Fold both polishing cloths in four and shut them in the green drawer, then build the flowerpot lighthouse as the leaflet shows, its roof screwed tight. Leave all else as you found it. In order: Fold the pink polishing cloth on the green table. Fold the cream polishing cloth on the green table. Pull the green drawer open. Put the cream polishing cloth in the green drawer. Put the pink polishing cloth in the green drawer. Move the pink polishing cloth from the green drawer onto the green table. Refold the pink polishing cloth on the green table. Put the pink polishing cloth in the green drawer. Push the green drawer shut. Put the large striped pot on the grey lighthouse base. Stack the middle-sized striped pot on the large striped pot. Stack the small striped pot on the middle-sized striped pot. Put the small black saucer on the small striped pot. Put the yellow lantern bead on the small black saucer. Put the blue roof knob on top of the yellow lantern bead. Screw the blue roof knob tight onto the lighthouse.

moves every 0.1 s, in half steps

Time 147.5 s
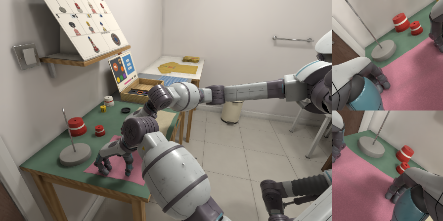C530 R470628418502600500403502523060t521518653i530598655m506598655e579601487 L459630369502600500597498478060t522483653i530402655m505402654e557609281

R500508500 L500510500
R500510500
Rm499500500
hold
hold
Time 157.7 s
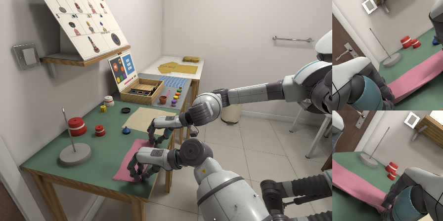C530 R492627412463593509410462521001t522547653i530570655m506568654e593612501 L482628363463593508590538479002t521457653i530437655m506432654e581616255

R500502500t500482500i500515499m500513499 Lt501511500i500476500m500481501
Rt500488500i500511500m500512500 Li500483498
Lt500508500i500492498m500493500
Rt500497501 Li500499500m500498500
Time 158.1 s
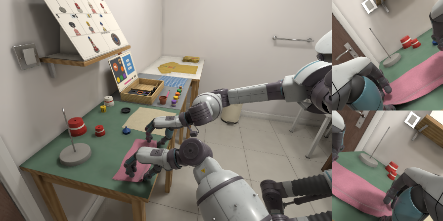C530 R493626412464593509410463521028t522534653i530583655m506583654e592612501 L482628363463593508590538479028t522465652i530416654m506417654e581616256

Rt499497501 Lt500506501
hold
Rt499497501 Lt499506501
hold
Rt500496500
R500498502 L500500498t499506501
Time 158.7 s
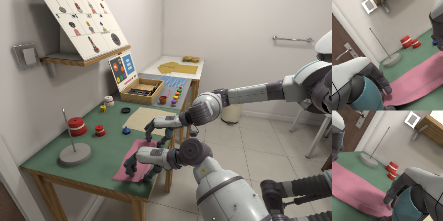C530 R493626412464593508410463521029t521533653i530583655m506583654e592612501 L482628363463593508590537479029t521467653i530417655m506417654e581616256

R507476502499500496500 L508478498499500494500
R513454509498500490500t500495500i500502500m500502500 L516454504497500488500t500508501i500497500m500498500
R517450541497500486500t500496500i500505500m500505500e503466528 L516448537497502486500t500506500i500494500m500494500
R516464578496502484500t500494500i500508500m500509500e524466554 L512464578496502484500t501506500i500491500m500491500
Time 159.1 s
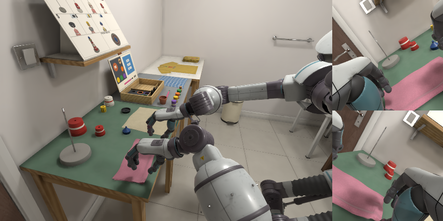C530 R496618418471595507407470522038t521528653i530586655m506586654e592608503 L485620368471595507593530478041t521475653i530413655m506413654e576614259

R510482605496502484500t500492500i500510500m500511500e541476564 L506484606496502484500t500507500i500489500m500489500
R508496613496502484500t500491500i500510500m500510500e550482566 L503494617497502486500t500507500i500490500m500490500
R508500613497504486500i500507500e554484565 L503500617495504487500t500505500
R508498612497504486500e555482560 L502498613495504487500
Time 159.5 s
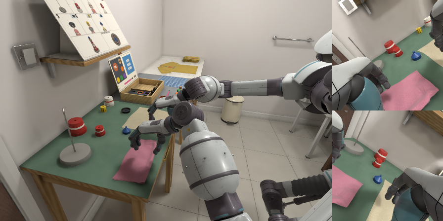C530 R498617441481598505405480525058t521519653i530597655m505597654e602604518 L486619392482598504595519475059t521482653i530402655m506402654e561616282

R508498612497502486500e554480556 L502498613497502488500
R506500614497502486500e553480553 L503498615497502488500
R506500614497504488500e552480549 L503500615497504488500
R508500612497504488500e550480543 L502498613497504488500
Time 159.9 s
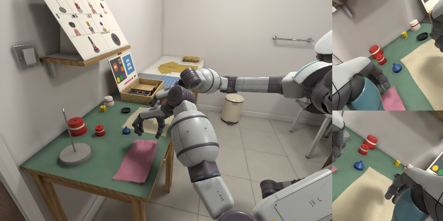C530 R500617466491600503404490527059t521518653i530598655m506598654e614599529 L487619417491600502596509473060t521482653i530402655m506402654e550616306

R507498610497504486500e547480540 L502502613497504488500
R507500608497504486500e542480535 L503498609497502488500
R506500587498502490500e534484526 L504500588498502490500
R505500561499502494500 L501498562499502494500
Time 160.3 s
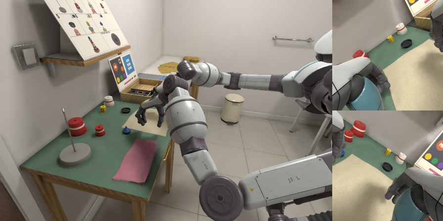C530 R502617486499600500404499529059t521518653i530598655m506598654e623595536 L488619438500600500596500471060t521482653i530402655m506402654e545612329

R503498528 L499500529
hold
R500500498500500500500
hold
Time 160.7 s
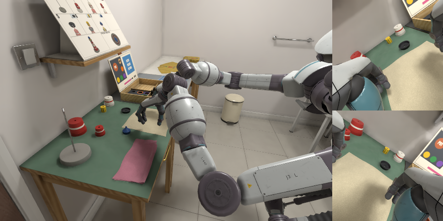C530 R502617488500600500404500529059t521518653i530598655m506598654e624595537 L487619440500600500596500471060t521482653i530402655m506402654e545611332

R497502503 L498502500
R483508506 L485508506
R468518510 L468516512
R456526513 L457524517
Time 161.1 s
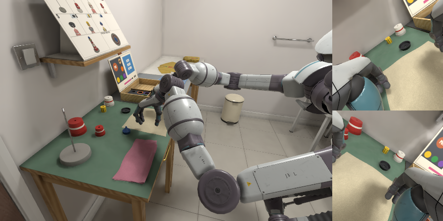C530 R498619490500600500404500529059t521518653i530598655m506598654e622596536 L483621442500600500596500471060t521482653i530402655m506402654e545611334

R453530516 L455528520502500501500
R464530513 L467528517e501500510
R481528507 L482528509
R492528502 L492524502
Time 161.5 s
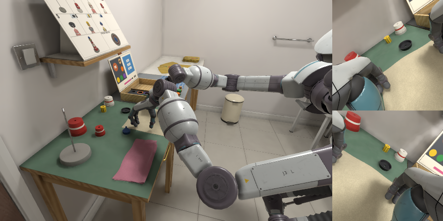C530 R491626492500600500404500529059t521518653i530598655m506598654e618598533 L477628445500600500596500471060t521482653i530402655m506401654e545611337

R498526500 L498524500
R500516500500500500500 L498516500
hold
R500500500
hold
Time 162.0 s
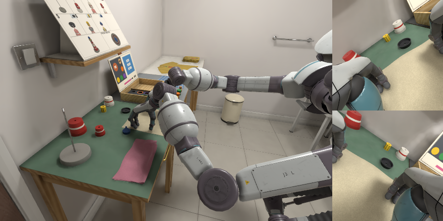C530 R491629492500600500404500529059t521518653i530598655m506598654e619600532 L477630445499600501596501471060t521482653i530402655m506401654e545613336

hold
R500504500 L500504500
R500506500m500501500 L500506500
R500508500 L500508500
L500510500
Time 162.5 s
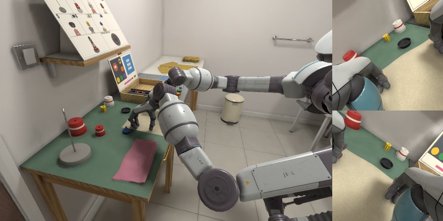C530 R491629492500600500404499529059t521518653i530598655m506598654e619600532 L477630445499600501596501471060t521482653i530402655m506401654e546613336

R500510500m501501501
hold
hold
Ri500501500 L500512500m500501500
R500508500500500502500 Lt501501500
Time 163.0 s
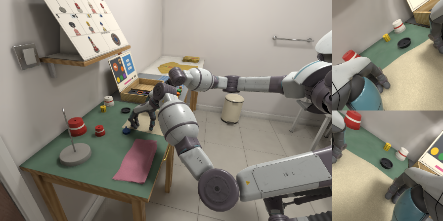C530 R491629492499600501404499529059t521518653i530598655m506598654e619600532 L477631445499600501596501471059t521481653i530402655m506401654e546614336

R500510500 L498510500t501502500
Rt500499500
hold
Rm499501500
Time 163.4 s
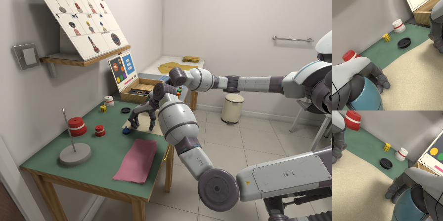C530 R491629492498600501404498529060t521518653i530599655m506598655e620600533 L477631445499600501596501470060t521482653i530402655m506402654e546614337

Lm500500501
Rt500499501
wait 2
R498510500500500498500 L500512500
R498510500499500496500t501498500 Lm500499500
hold
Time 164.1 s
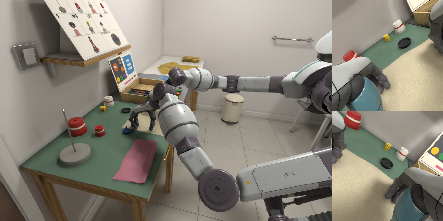C530 R491629492500600500404500529060t521518654i530599655m505598654e619600532 L477631445499600501596501470060t521482653i530402655m506402655e546614336

Ri500499500 Lt501502500
hold
hold
Rt500503500i500497500m500497500 Lt500497500i500504500m500503500
Rt500505500i500495500m500495500 Lt500495500i500505500m500505500
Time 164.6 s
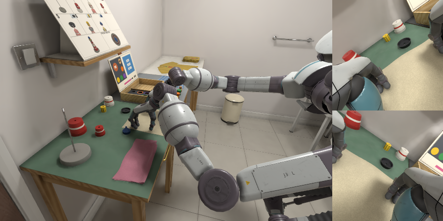C530 R491629492499600500404499529060t522518654i530597655m505598654e619600532 L477631445499600501596501470058t521482653i530403655m506403654e546614336

Li500505500
Rt500505500i500495500m500495500 Li500505500m500505500
R498512500t500505500i500495500m500495500 Lt500496500i500505500m500505500
Ri500495500 Lt500496500i500505500
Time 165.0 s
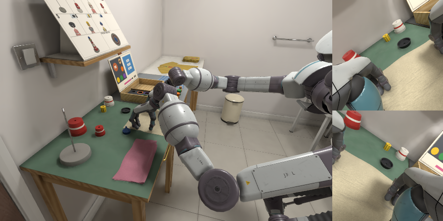C530 R491629492500600500404500529050t521521654i530593655m505591654e619600532 L477631445499600501596501470050t521480653i530409655m506409654e546614336

Rt500505499i500495500m500495500 Lt500496500i500505500m500505500
R500510502t500506499i500495500m500496500 Lt500495500i500506500m500504500
Ri500495500m500496500 Li500506500m500504500
Rt500504500i500495500m500496500 Lt501495500i500506500m500504500
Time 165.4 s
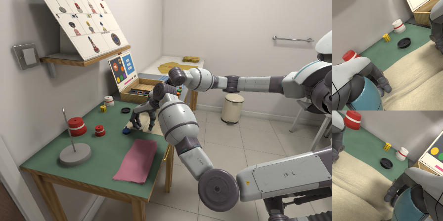C530 R491629492499600500404499529040t522527653i530589655m506586654e619600532 L477630445499600501596501471043t521477653i530414655m506414654e546614336

R500512500i500494500m500496500 Lt501495500i500506500m500504500
Rt500503500m500496500 Lt501494500i500506500m500504500
Rt500504500i500494499m500496500 Li500506500m500504500
Ri500493499m500496500 Lt500494500i500506500m500504500
